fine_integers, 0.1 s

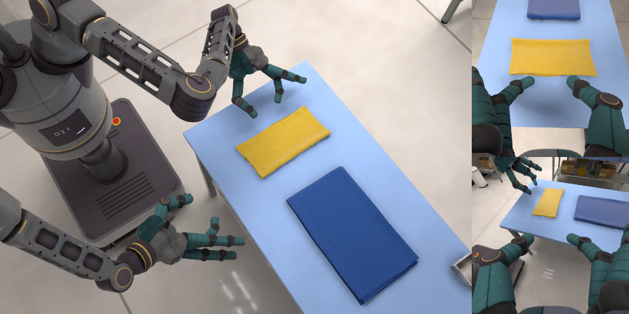R 681 231 1015, -23 81 -55, 96 28 0, 81, tips 0 -56 232, 37 164 206, 0 53 235, -37 164 206. L 420 658 877, 70 1 -71, 2 -100 0, 80, tips 0 56 232, 37 -163 208, 0 -53 235, -37 -161 210. Camera 1093 176 2396, -34 17 -93, 54 84 -5
68061,23127,101488,-13466,-17935,-7305,8096,0,-5585,23190,3685,16428,20636,0,5341,23463,-3685,16425,20642,42014,65754,87731,-29001,-265,-11924,8038,0,5586,23180,3685,-16290,20794,0,-5282,23457,-3685,-16106,20953

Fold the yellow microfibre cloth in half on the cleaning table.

68053,23136,101481,-13464,-17936,-7303,8116,0,-5595,23183,3685,16415,20677,0,5314,23461,-3685,16418,20649,43048,65767,87408,-29053,-244,-11730,6503,0,4586,23180,3685,-16395,20707,0,-4282,23457,-3685,-16406,20653
